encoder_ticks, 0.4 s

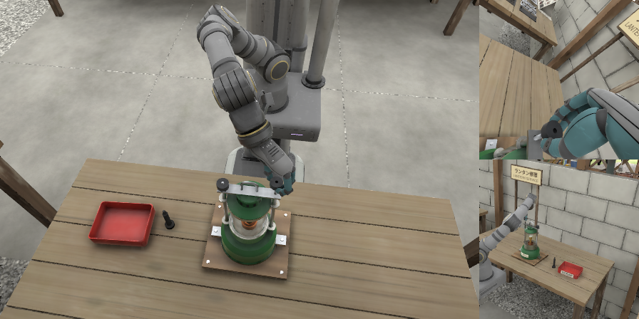R joints 52 44 84 73 -25 65 -33, 549 56 318, 0 0 -100, 62 78 0, 20, tips 13 21 105, 18 54 106, 3 54 105. Torso joints 476. Base. Camera 907 44 868, -59 -11 -80, -15 99 -2
2644,2554,3001,2884,1761,2791,1672,20,13,21,105,18,54,106,3,54,105,476,0,0,2048

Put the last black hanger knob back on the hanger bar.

2663,2567,3004,2917,1767,2759,1668,5,15,32,102,18,45,103,3,53,104,476,0,0,2048
